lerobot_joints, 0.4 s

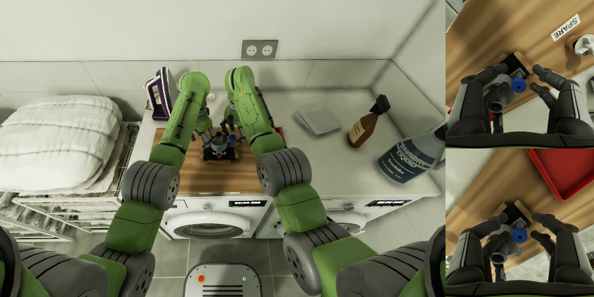R joints -15 25 59 17 135 126 -80, 614 -53 125, 0 0 -100, -63 -77 0, 39, tips 18 -27 146, 18 28 146, -18 28 146, -18 -28 146. L joints -13 13 73 16 46 -129 -70, 585 83 128, 0 0 -100, 64 77 0, 40, tips 18 28 146, 18 -28 147, -18 -28 147, -18 28 146. Torso joints 795. Base. Head 0 54. Camera 108 0 737, 58 0 -82, 0 -100 0
{"right_j1.pos": -15.3, "right_j2.pos": 25.4, "right_j3.pos": 58.9, "right_j4.pos": 17.0, "right_j5.pos": 135.3, "right_j6.pos": 126.1, "right_j7.pos": -80.0, "right_grip.pos": 31, "right_thumb_x.pos": 18.4, "right_thumb_y.pos": -27.4, "right_thumb_z.pos": 146.2, "right_index_x.pos": 18.4, "right_index_y.pos": 27.8, "right_index_z.pos": 146.4, "right_middle_x.pos": -18.4, "right_middle_y.pos": 27.8, "right_middle_z.pos": 146.4, "right_ring_x.pos": -18.4, "right_ring_y.pos": -27.8, "right_ring_z.pos": 146.4, "left_j1.pos": -12.8, "left_j2.pos": 13.3, "left_j3.pos": 73.3, "left_j4.pos": 16.3, "left_j5.pos": 46.2, "left_j6.pos": -128.9, "left_j7.pos": -70.4, "left_grip.pos": 32, "left_thumb_x.pos": 18.4, "left_thumb_y.pos": 28.2, "left_thumb_z.pos": 146.4, "left_index_x.pos": 18.4, "left_index_y.pos": -28.0, "left_index_z.pos": 146.6, "left_middle_x.pos": -18.4, "left_middle_y.pos": -28.0, "left_middle_z.pos": 146.6, "left_ring_x.pos": -18.4, "left_ring_y.pos": 27.6, "left_ring_z.pos": 146.4, "t1.pos": 795.1, "forward.pos": 0.0, "left.pos": 0.0, "turn_left.pos": 0.0, "pan.pos": -0.1, "tilt.pos": 54.4}

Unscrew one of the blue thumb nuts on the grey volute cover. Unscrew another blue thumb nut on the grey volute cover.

{"right_j1.pos": -15.0, "right_j2.pos": 22.4, "right_j3.pos": 58.2, "right_j4.pos": 23.8, "right_j5.pos": 131.9, "right_j6.pos": 131.3, "right_j7.pos": -52.9, "right_grip.pos": 27, "right_thumb_x.pos": 18.4, "right_thumb_y.pos": -24.2, "right_thumb_z.pos": 145.7, "right_index_x.pos": 18.4, "right_index_y.pos": 22.7, "right_index_z.pos": 145.4, "right_middle_x.pos": -18.4, "right_middle_y.pos": 22.7, "right_middle_z.pos": 145.4, "right_ring_x.pos": -18.4, "right_ring_y.pos": -22.7, "right_ring_z.pos": 145.4, "left_j1.pos": -12.3, "left_j2.pos": 14.9, "left_j3.pos": 68.0, "left_j4.pos": 21.7, "left_j5.pos": 48.2, "left_j6.pos": -131.9, "left_j7.pos": -99.6, "left_grip.pos": 24, "left_thumb_x.pos": 18.4, "left_thumb_y.pos": 23.2, "left_thumb_z.pos": 146.4, "left_index_x.pos": 18.4, "left_index_y.pos": -23.0, "left_index_z.pos": 146.6, "left_middle_x.pos": -18.4, "left_middle_y.pos": -23.0, "left_middle_z.pos": 146.6, "left_ring_x.pos": -18.4, "left_ring_y.pos": 22.6, "left_ring_z.pos": 146.4, "t1.pos": 795.1, "forward.pos": -0.1, "left.pos": 0.1, "turn_left.pos": 0.0, "pan.pos": 0.0, "tilt.pos": 54.4}
